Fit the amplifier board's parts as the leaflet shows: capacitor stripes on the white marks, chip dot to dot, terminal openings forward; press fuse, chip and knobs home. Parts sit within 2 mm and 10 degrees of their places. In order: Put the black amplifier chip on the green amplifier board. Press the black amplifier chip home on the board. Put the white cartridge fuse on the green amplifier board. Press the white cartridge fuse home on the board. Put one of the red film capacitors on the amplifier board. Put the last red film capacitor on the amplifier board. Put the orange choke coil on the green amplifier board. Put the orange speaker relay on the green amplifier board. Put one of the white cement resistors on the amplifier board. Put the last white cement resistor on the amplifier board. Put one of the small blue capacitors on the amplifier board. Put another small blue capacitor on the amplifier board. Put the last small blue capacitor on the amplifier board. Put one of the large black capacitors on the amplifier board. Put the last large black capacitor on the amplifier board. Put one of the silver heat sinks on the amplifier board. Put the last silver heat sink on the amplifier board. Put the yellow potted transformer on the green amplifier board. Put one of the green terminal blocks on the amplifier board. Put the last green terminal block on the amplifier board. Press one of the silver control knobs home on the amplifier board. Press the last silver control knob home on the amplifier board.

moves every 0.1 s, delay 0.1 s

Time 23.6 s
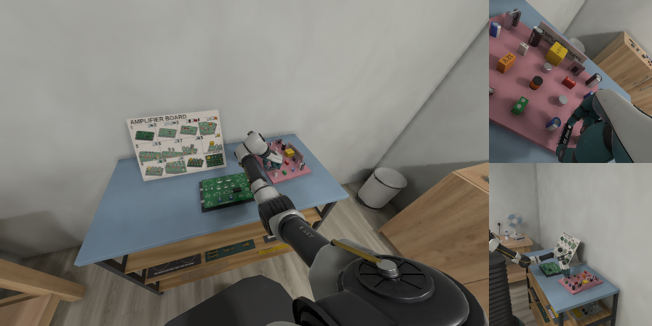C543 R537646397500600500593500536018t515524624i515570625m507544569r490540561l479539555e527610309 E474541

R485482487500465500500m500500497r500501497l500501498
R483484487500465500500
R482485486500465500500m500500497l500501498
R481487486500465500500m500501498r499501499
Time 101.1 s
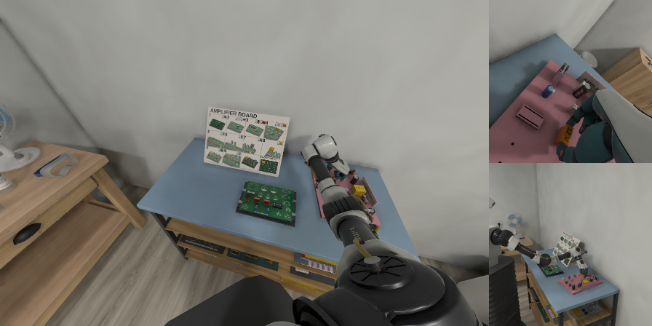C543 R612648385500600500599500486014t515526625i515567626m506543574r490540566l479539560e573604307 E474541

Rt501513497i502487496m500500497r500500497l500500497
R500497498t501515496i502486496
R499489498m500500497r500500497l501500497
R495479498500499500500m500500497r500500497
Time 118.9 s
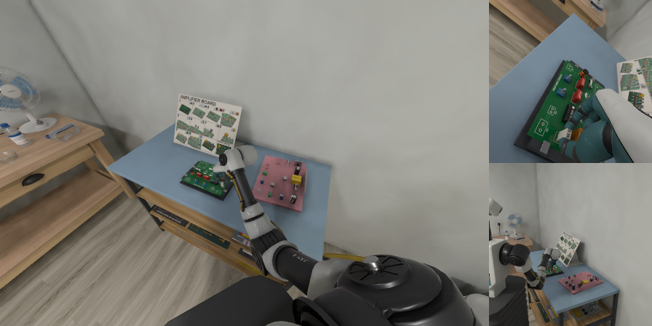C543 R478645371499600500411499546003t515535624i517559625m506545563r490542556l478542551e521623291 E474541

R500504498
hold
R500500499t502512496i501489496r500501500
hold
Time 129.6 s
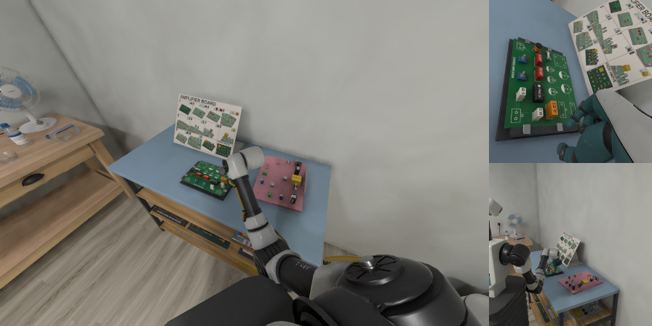C543 R493639373499600502451498587014t515527624i515567626m506544574r490540566l479539560e525627284 E474541

R547499508499532499500
R547500507500531500500
R547501508500530499500
R540504506500525499500
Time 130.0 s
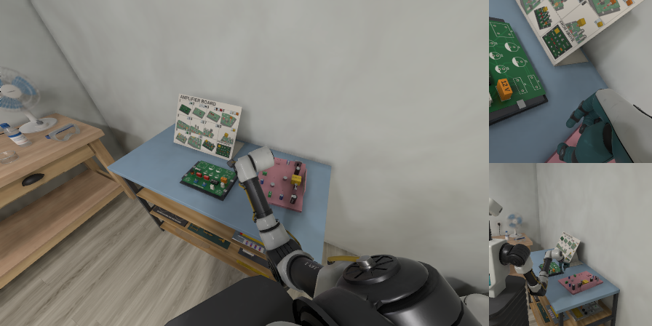C543 R512639377500600500492500600014t515527624i515567626m506544574r490540566l479539560e534628285 E474541

R528506504500515499500
R515506501500506500500
R506503500
hold
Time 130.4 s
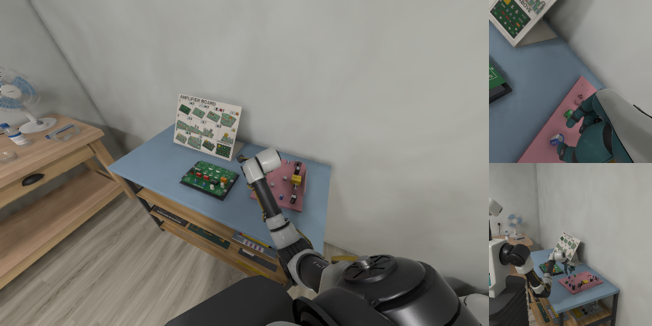C543 R524641379500600500515500599014t515527624i515567626m506544574r490540566l479539560e541628286 E474541

hold
hold
hold
R499502499
R499507498
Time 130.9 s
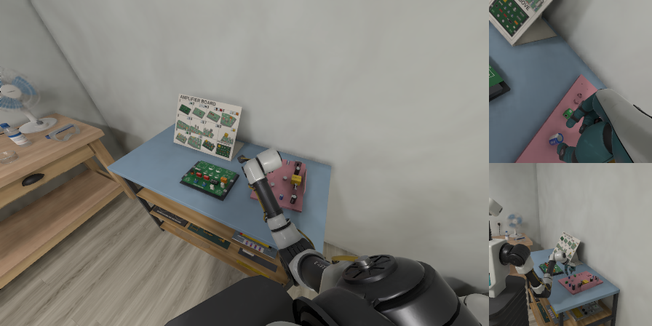C543 R525642379500600500516500599014t515527624i515567626m506544574r490540566l479539560e542628286 E474541

R499511498
R499510498
R499509499500500500500
R500509499
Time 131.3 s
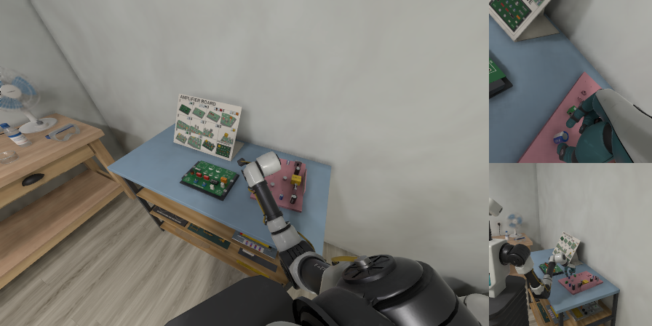C543 R524646379500600500516500599014t515527624i515567626m506544574r490540566l479539560e542629284 E474541

R500506499
hold
hold
Rt500504500i500495500
hold
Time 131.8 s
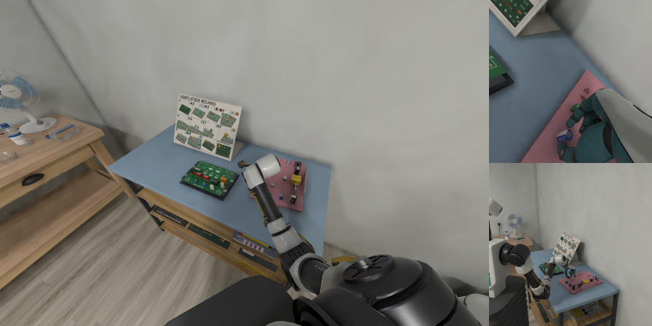C543 R524649379500600500516500599014t515527624i515567626m506544574r490540566l479539560e542630283 E474541

Rt500504500i500494500
Rt500504500i500494500
Ri500494500
Rt500501500
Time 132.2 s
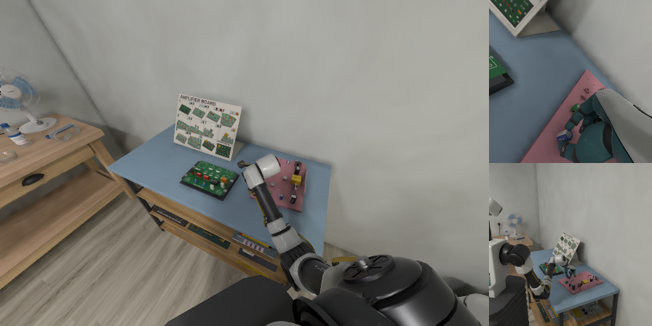C543 R524649379500600500516500599006t515531624i515561626m506544574r490540566l479539560e542630283 E474541

Rt501504499i501494498l500500499
Rt501510497i502490496m500500497r500500497l501500497
R499497499t502515495i503486494
R499489499i502487495m500500497r500500497l501501497
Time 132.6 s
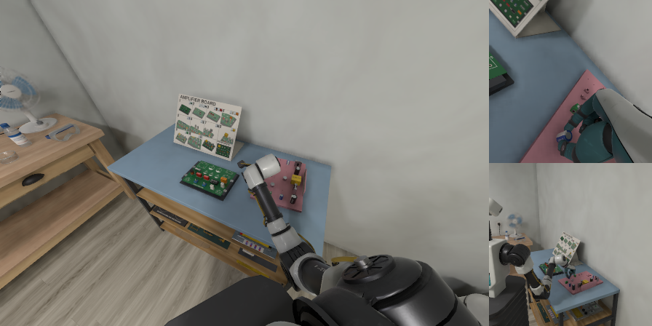C543 R524649379500600500516500599005t515531624i516558626m506544573r490540565l479539559e542630283 E474541

R496480499500498500500t501515496i502486495m500500497r500500497l501501497
R487471501500490500500t501514496m500500497
R475470503500480500500m500500497r500500497l500500498
R462474506500473500500
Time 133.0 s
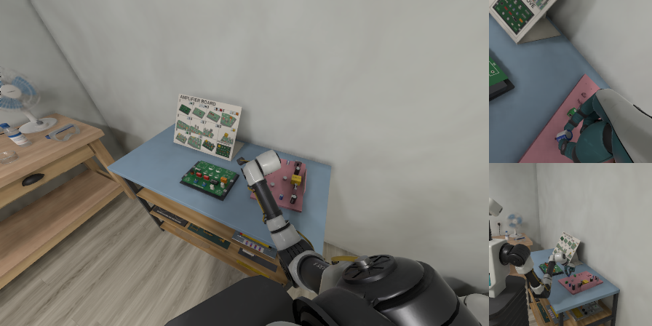C543 R523643379500600500511500599003t515533624i516558625m506544569r490540561l479540555e541628286 E474541

R455481507500469500500m500500497r500501497l500500498
R451488508500468500500
R451492508500468500500
R450496508500468501500m500500497r500501498l500501499
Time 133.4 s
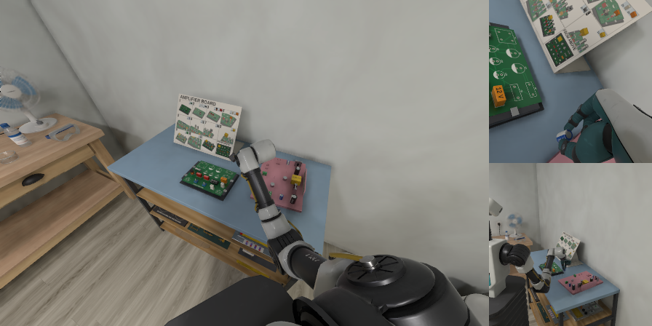C543 R507635382501600500473500596004t515533624i516558625m506544566r490541558l479540553e533625292 E474541

R450497508500469501500
R450499508501469501500
R450499507501468501500t502514496m500501499r499501499l500501499
R451502507500468500500
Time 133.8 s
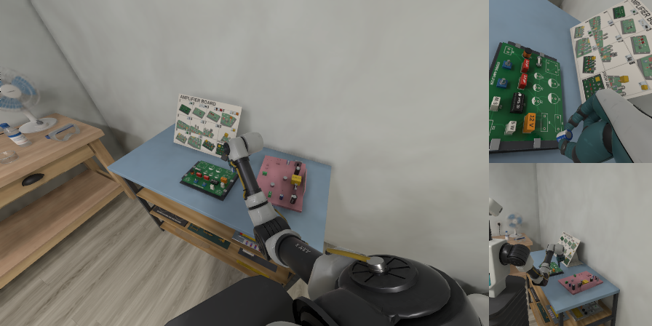C543 R487635386500600500435501576004t515533624i516558625m506544563r490542556l478541552e523618299 E474541

R451504508500468500500
R453509508500470500500
R459513506501473501500
R472515503501481501500
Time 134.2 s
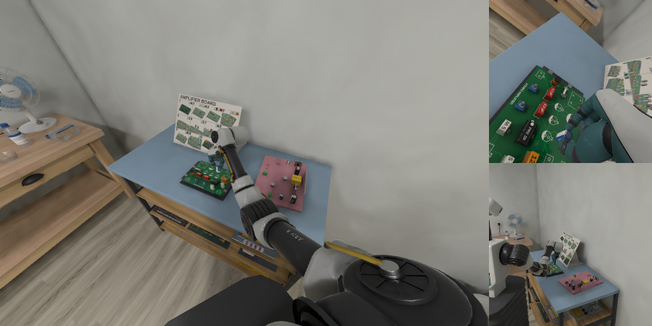C543 R469637389501600499409501542004t515533624i516558626m506545563r490543556l478542551e513606308 E474541

R486515501501490501500
R496511499
R499505499
hold
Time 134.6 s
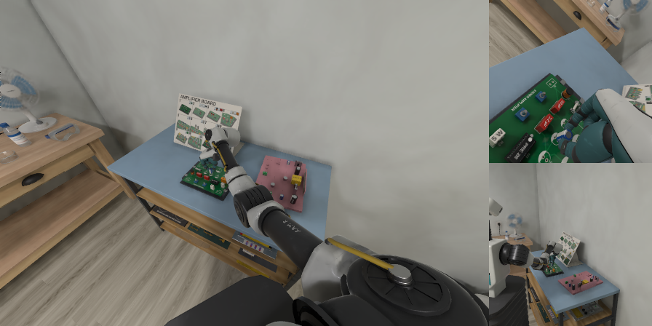C543 R461643390500600500403500525004t515533624i516558626m506545563r490543556l478542551e509599311 E474541

R500499499
hold
hold
R500499499499502499500
R499500499499503498500
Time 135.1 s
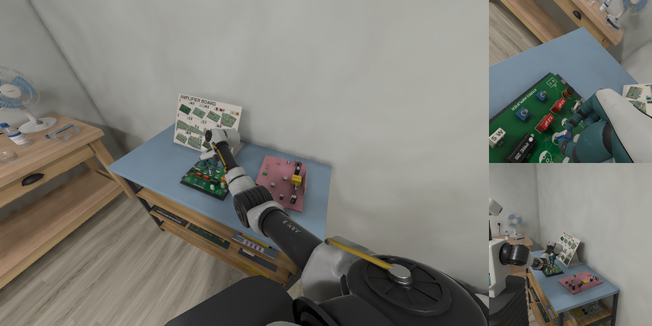C543 R461644390500600500403500525004t515533624i516558626m506545563r490543556l478542551e509599311 E474541

R498500499
R499501499
R500502499
R500503498
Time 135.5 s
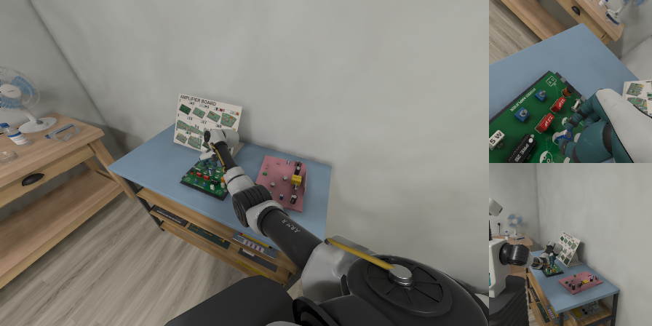C543 R461645390502600499404502528004t515533624i516558626m506545563r490543556l478542551e509599312 E474541

R500503498
R500504498
hold
R500500499
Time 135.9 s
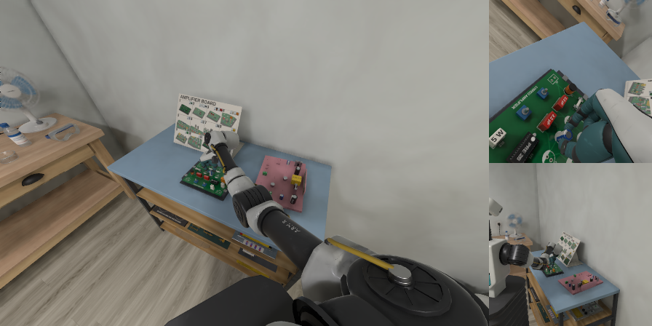C543 R461647390502600499404502528004t515533624i516558625m506545563r490543556l478542551e509599311 E474541

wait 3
Rt501507498i501493498
Rt499500500i500499500
Rt500498500i500502500
Rt500496500i500504500
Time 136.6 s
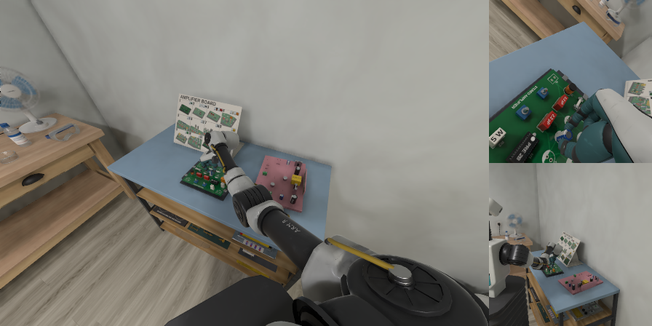C543 R461647391501600499404502528005t515532624i516559626m506545563r490543556l478542551e509599312 E474541

Rt500494500i499508500m500500502r500499502l500499501
Ri499507500m500498506r501497503l501497503
R499497498t500498500m500499504r500498506l501498505
Rm500499507r500499504
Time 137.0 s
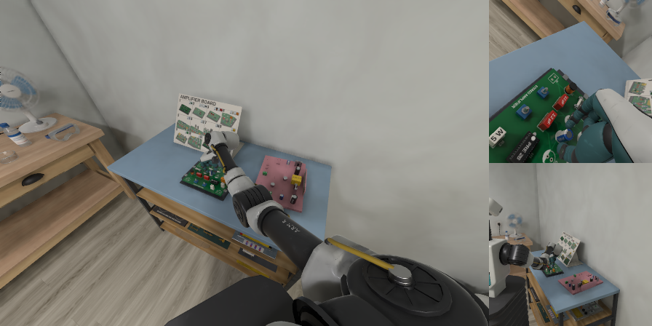C543 R461647390502600499404502528014t515526624i515566626m507545565r490541558l478540552e509599311 E474541

Rt500501500r500500503l500500502
Ri500499500m500500505r500500502l500500502
R501492499r500500502
R503483499m500500502r500500502
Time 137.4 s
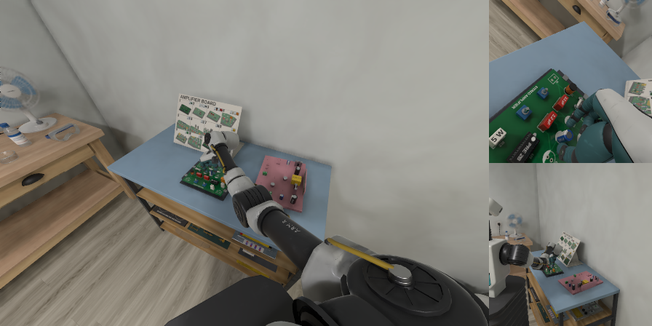C543 R461647390502600499404502528014t515527624i515568626m507543572r490540562l478539556e509599311 E474541

R514477502500504500500r500500502l501500502
R531477506500510500500r500500502
R549483510500516500500r500500502
R560490512500520500500l500500501
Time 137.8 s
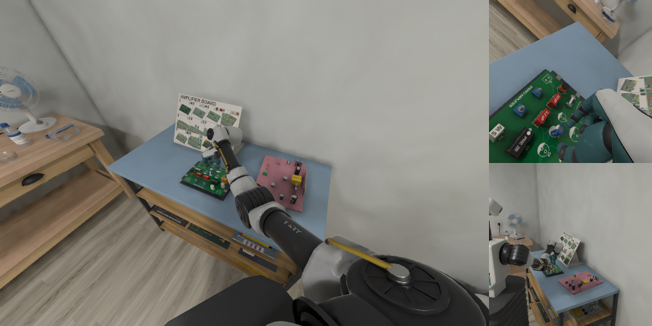C543 R467640392502600499406502533013t515527624i515567626m507543574r490540565l479539559e512601311 E474541

R566496513500523500500
R568498514500523500500
R568499514500523500500
R568498514500524500500
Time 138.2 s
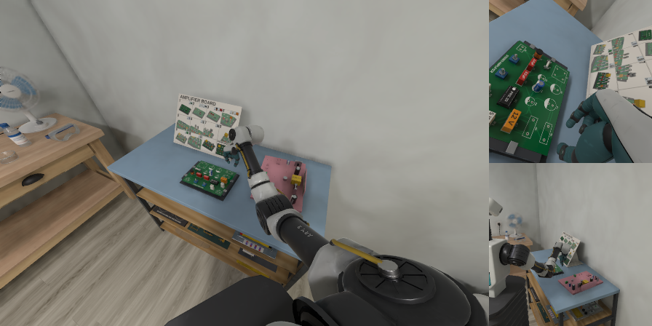C543 R491638397501600499419501559013t515527624i515567626m507543574r490540566l479539560e527609310 E474541

R568498514501524500500
R567498514501524500500
R568498514501524500500
R568498513500524500500
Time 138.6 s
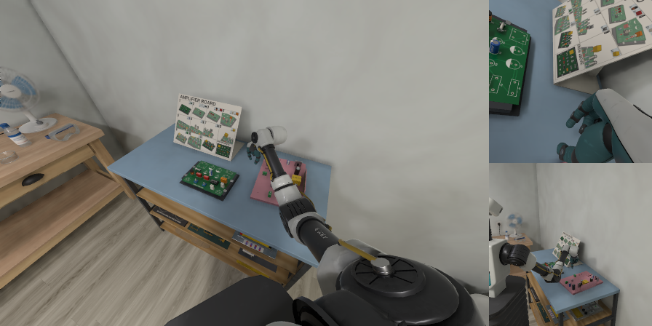C543 R517638403500600499442500581013t515527624i515567626m507543574r490540566l479539560e545611309 E474541

R566499513500523499500
R564499513500522499500
R559501512501520499500
R555502511501518500500
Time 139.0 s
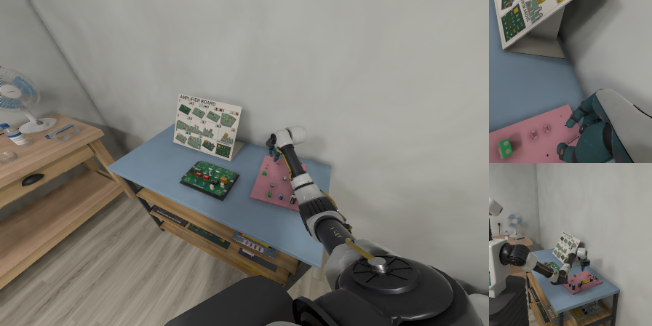C543 R543638409500600499470501595013t515527624i515567626m507543574r490540566l479539560e558608309 E474541

R545505508501514499500
R531507505501508499500
R516507502500503499500
R506503500500501500500
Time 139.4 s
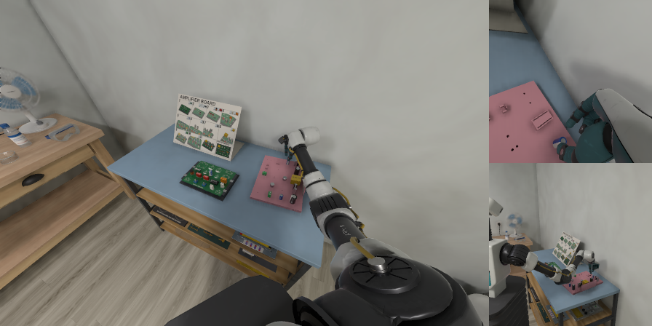C543 R561641413500600500489500599013t515527624i515567626m507543574r490540566l479539560e565605310 E474541

hold
hold
hold
hold
R499503498
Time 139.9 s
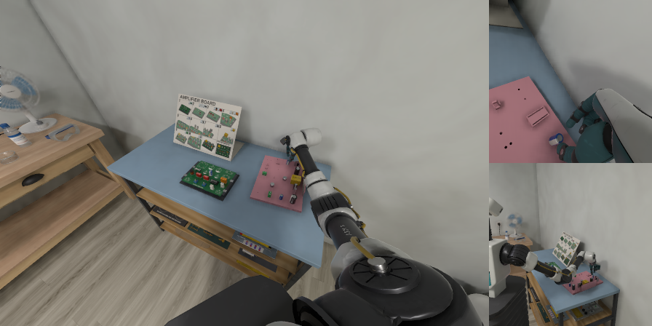C543 R563642414500600500490500599013t515527624i515567626m507543574r490540566l479539560e565605310 E474541

R499507498
R499510498
R499510498
R499510498
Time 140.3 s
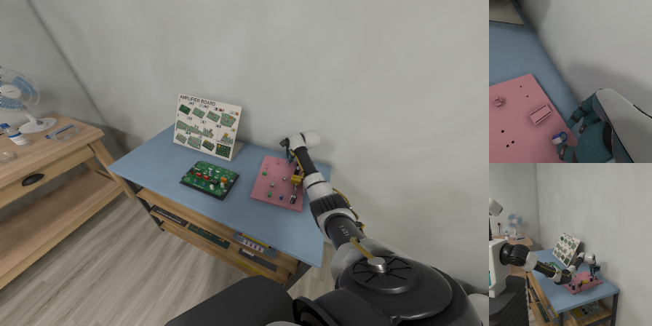C543 R563645414500600500490500599013t515527624i515567626m507543574r490540566l479539560e565605310 E474541

R500508498
R500504499
hold
hold
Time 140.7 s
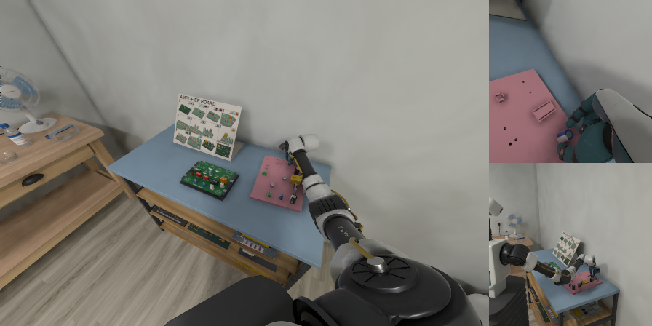C543 R563649413500600500490500599013t515527624i515567626m507543574r490540566l479539560e564606309 E474541

hold
Rt500505500i500494500
hold
Rt500505500i500493500
Rt500504500i501493500
Rt500504500i501493500
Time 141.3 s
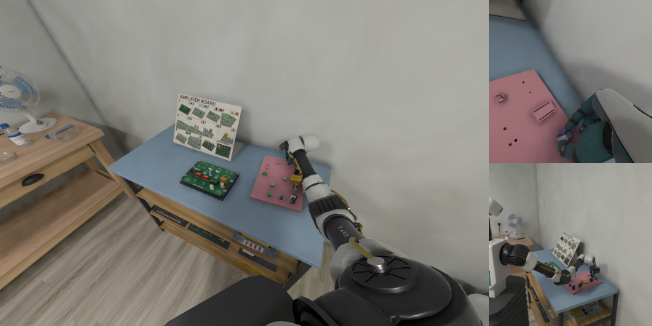C543 R563649414500600500490500599006t515531624i515561626m507543574r490540566l479539560e564606309 E474541

Rt500504499i501495498
Rt501509497i502491496m500500498r500501498l500500498
Rt501515495i502486494m500500497r500500497l501500497
R499493498m500500497r500500497
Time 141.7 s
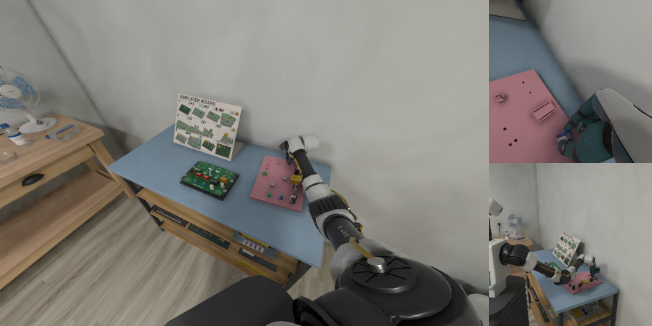C543 R563649414500600500490500599004t515532625i516558626m507543574r490540566l479539559e564606309 E474541

R498483498t501515495i502485495m500500497r500500497l501501497
R492471498500499500500t502515495m500500497r500500497
R481464497500497500500m500500497r500500497l500500498
R466464495500496500500m500500497r500500497l500500498
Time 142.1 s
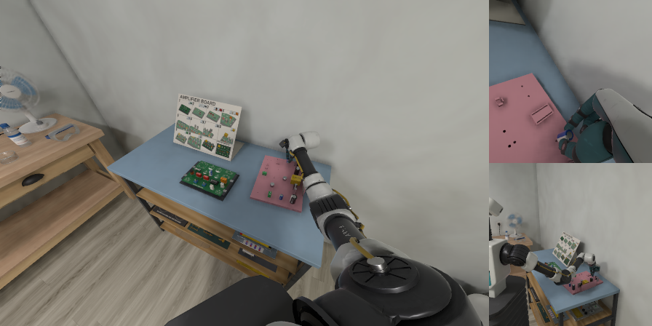C543 R562644413500600500489500599003t515533624i516558626m507544570r490540562l479540555e564606310 E474541

R452470492500495500500
R444478491500494500500t502514496m500500497r500501497l500501498
R440483491500494500500
R447487492500495500500m500500497l500501498
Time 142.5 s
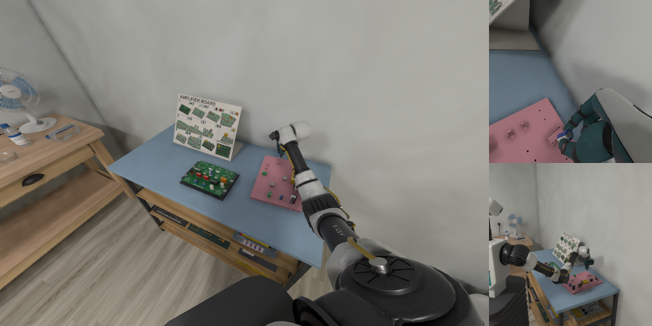C543 R546633411500600500483500599003t515533624i516558626m507544566r490540559l479540553e557607311 E474541

R460492493m500501498r499501499
R477495495500498500500
R490497497
Rm500500499r500501499l500501500
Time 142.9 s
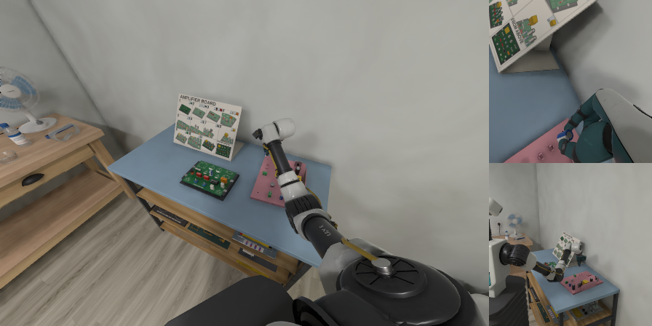C543 R530629409500600500478500598004t515533624i516558626m507545564r490542557l478541551e546609311 E474541

hold
R499498499
R499498499
B501505497
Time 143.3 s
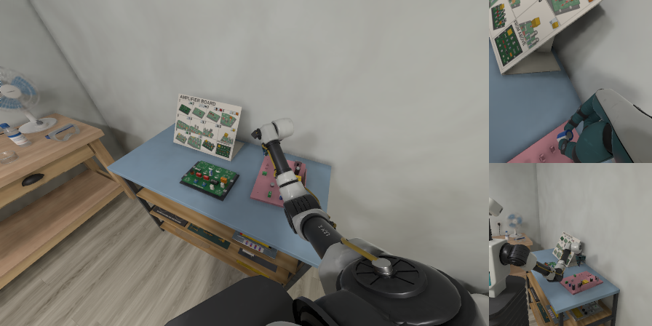C543 R529629409500600500478500598004t515533624i516558626m507545563r490542556l478542551e546609311 E474541

B502515492
B505526485
B507537479
B509547474
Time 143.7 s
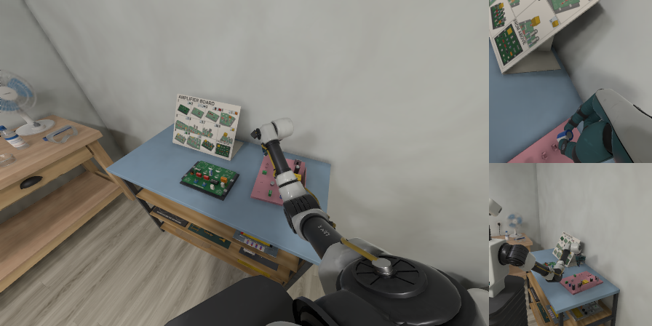C543 R527630408500600500478500598004t515533624i516558626m507545563r490542556l478542551e543609311 E474541

B511555469
B513561465
B514566462
B514568461
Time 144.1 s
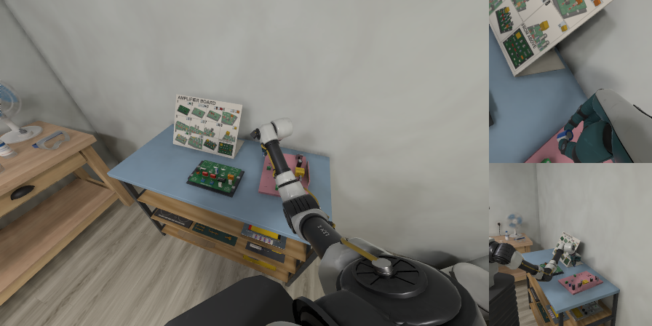C543 R528629409500600500478500598004t515533624i516558626m507545563r490542556l478542551e544609311 E474541

B515570460
B515569461
B514566463
B513563464
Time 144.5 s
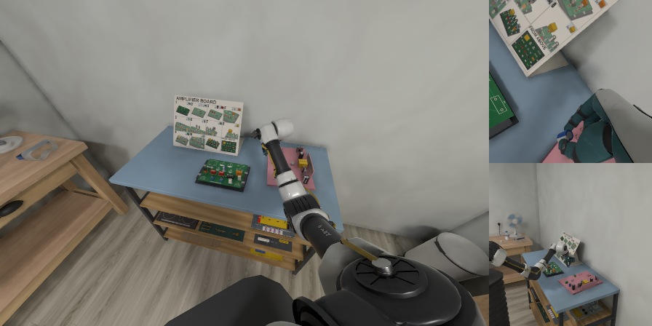C543 R529629409500600500478500598004t515533624i516558626m507545563r490542556l478542551e546609312 E474541

B511555469
B509547473
Rt503515495r500501500 B507539478
B505528484
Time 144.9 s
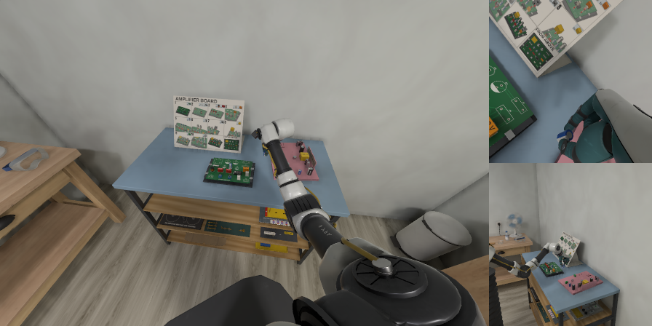C543 R530629409500600500478500598004t515533624i516558626m507545563r490542556l478542551e547609312 E474541

B503517490
hold
hold
hold
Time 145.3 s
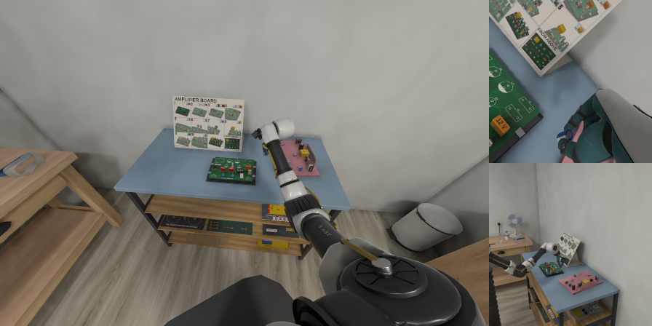C543 R530629409500600500478500598004t516533624i516558626m507545563r490543556l478542551e548609312 E474541

hold
hold
R488498497
R479501496500499500500
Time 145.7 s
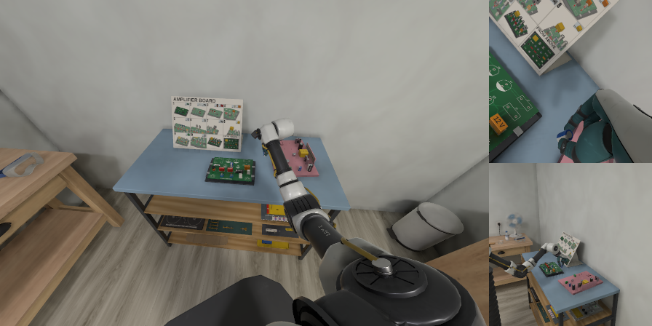C543 R529630409500600500478500598004t516533624i516558626m507545563r490543556l478542551e545609311 E474541

R464504494500497500500
R452507493500495500500
R445509492500495500500
R445512492500495499500
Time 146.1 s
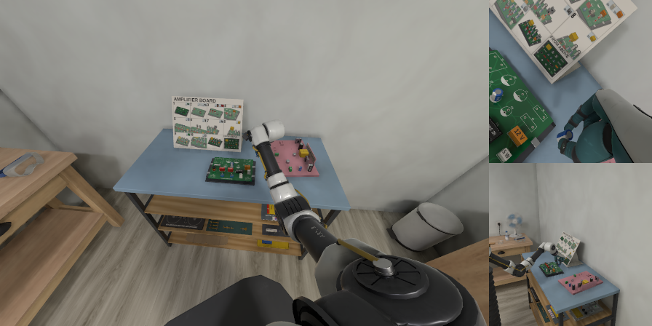C543 R517631407500600500475500597004t516533624i516558626m507545563r490543556l478542551e537610310 E474541

R451516493501495499500
R459519494501496500500
R474519495500497500500
R486516497
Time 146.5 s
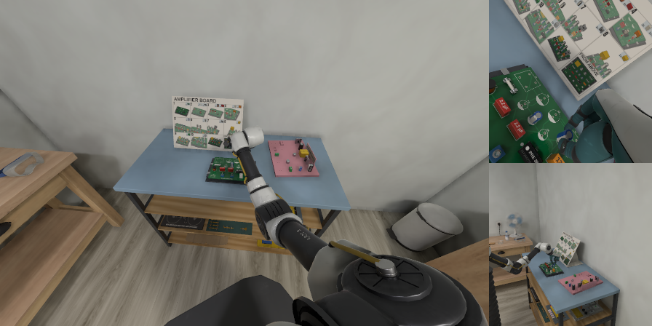C543 R498638405501600500468500595004t516533624i516558626m507545563r490543556l478542551e524611307 E474541

R496511498
R498505498
R499501498
hold
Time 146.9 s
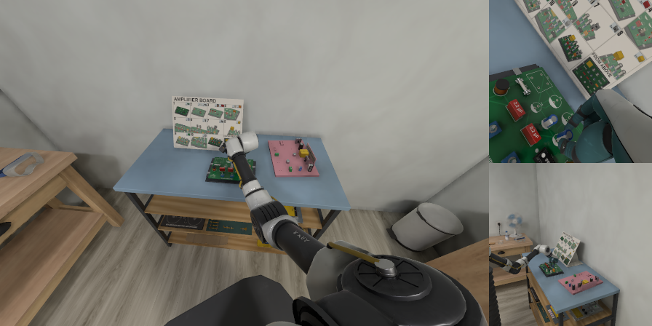C543 R494643405501600500467500594004t516533624i516558626m507545563r490543556l478542551e521611306 E474541

hold
hold
R501498500501499501500
R502499501
R503501500501499501500
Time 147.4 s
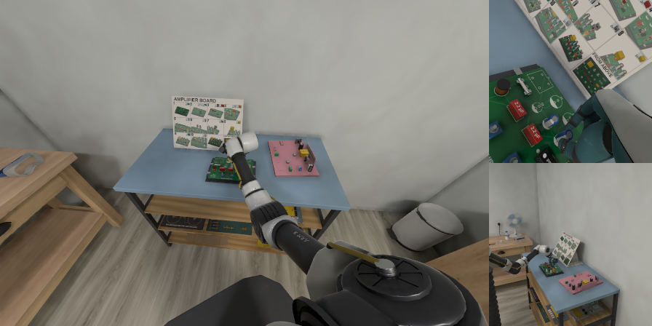C543 R494644405500600500467500594004t516533624i516558626m507545563r490543556l478542551e522611306 E474541

R501502499
R500502498
R499502499
R499503499
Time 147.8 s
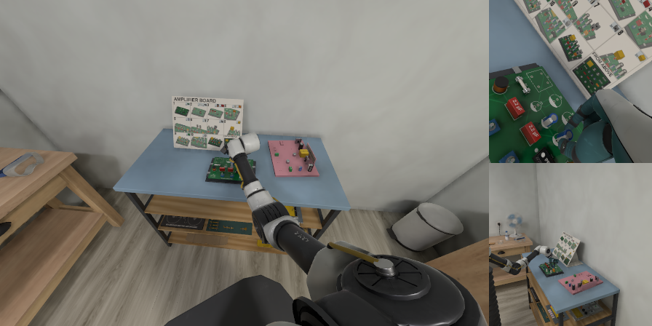C543 R495645405499600501466499594004t516533624i516558626m507545563r490543556l478542551e523612306 E474541

R499504499
hold
R500501498t501514496
hold
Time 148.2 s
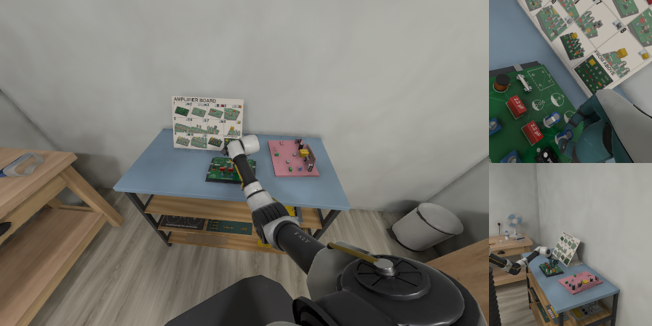C543 R495647405499600501466499594004t516533624i516558626m507545563r490543556l478542551e522612306 E474541

hold
Rt501511497i502489496
R500498499t500504499i500496499
Rt500499500i500501500
Rt500497500i500503500
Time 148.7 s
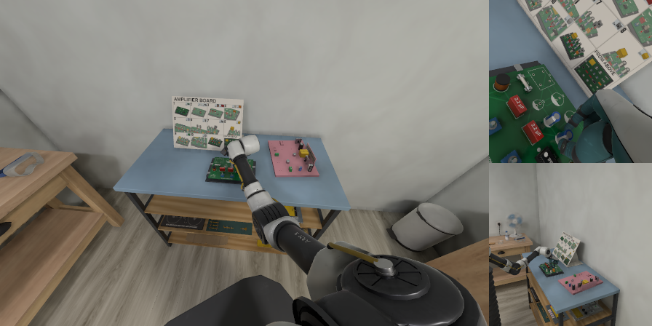C543 R495647405499600501466499594004t515532624i516559626m507545563r490543556l478542551e523612306 E474541

Rt500495500i499505500
Rt500493499i499509499m500499505r500498503l501498502
Rt500496500i499506500m500499504r500499503l500499503
Rt500499500i500503500m499499508r500498506l501498505
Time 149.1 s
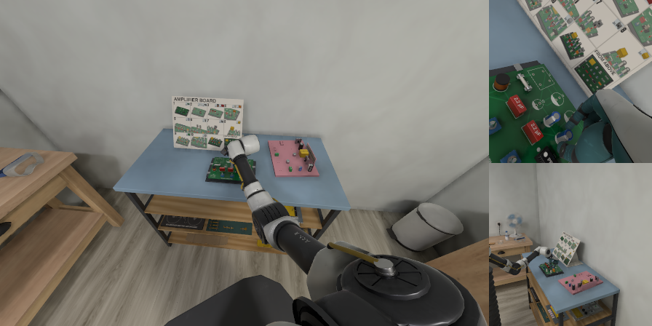C543 R495647405499600501466499594012t515527624i515564626m507544564r490543557l478542552e523612306 E474541

Rr500500504l500499503
Rm500501504r500500504
R500496498t500501500m500500502r500500502l500500502
R503487498m500500502r500500502
